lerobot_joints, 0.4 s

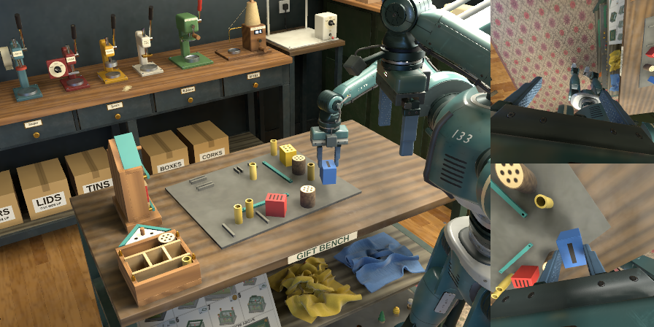R joints 47 100 -63 124 -93 74 117, 299 -429 122, 0 0 -100, -100 1 0, 42. L joints 163 41 -119 92 -38 112 -133, 327 228 535, 0 0 -100, 0 -100 0, 110. Torso joints 490. Base. Camera 618 1037 935, -3 -88 -48, -100 6 -5
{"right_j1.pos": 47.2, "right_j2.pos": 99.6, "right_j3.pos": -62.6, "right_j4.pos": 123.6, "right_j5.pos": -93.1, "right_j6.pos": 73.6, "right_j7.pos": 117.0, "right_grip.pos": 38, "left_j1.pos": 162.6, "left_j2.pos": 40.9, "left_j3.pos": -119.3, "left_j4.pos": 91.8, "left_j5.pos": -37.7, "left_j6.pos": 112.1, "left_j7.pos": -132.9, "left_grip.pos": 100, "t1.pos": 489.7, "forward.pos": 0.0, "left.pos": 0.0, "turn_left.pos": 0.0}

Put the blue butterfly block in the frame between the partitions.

{"right_j1.pos": 52.3, "right_j2.pos": 85.2, "right_j3.pos": -52.7, "right_j4.pos": 120.6, "right_j5.pos": -93.0, "right_j6.pos": 91.3, "right_j7.pos": 120.5, "right_grip.pos": 29, "left_j1.pos": 162.5, "left_j2.pos": 40.9, "left_j3.pos": -119.3, "left_j4.pos": 91.7, "left_j5.pos": -37.8, "left_j6.pos": 112.1, "left_j7.pos": -133.0, "left_grip.pos": 100, "t1.pos": 489.7, "forward.pos": 0.1, "left.pos": 0.0, "turn_left.pos": 0.0}
